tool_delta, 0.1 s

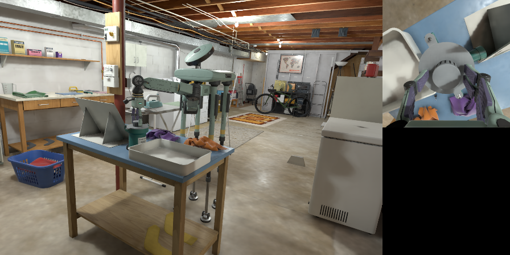R -308 312 1438, 0 100 0, -52 0 86, 76. Base. Camera 478, 1 22 97, 100 -5 0

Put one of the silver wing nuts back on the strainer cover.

R497501480500500499500 B500500500
